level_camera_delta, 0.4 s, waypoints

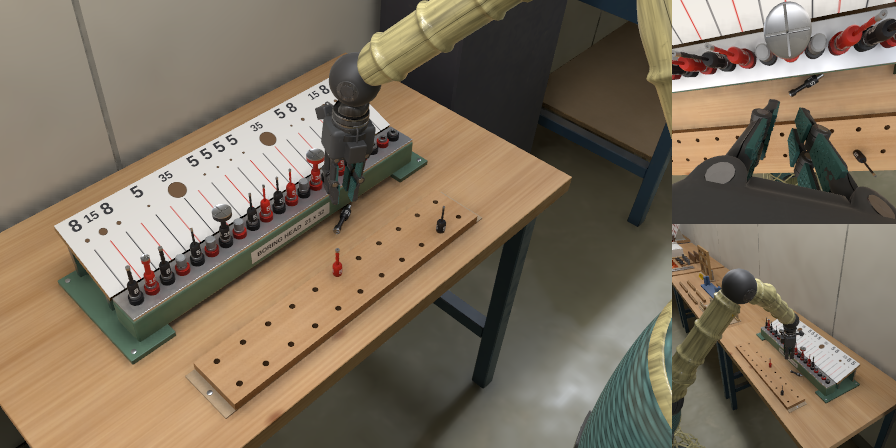R 13 904 1011, -9 100 -3, 94 10 34, 24. Base. Camera 1043, 0 70 71, 100 0 0

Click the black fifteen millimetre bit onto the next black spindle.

R491530499498553501500 B500500500
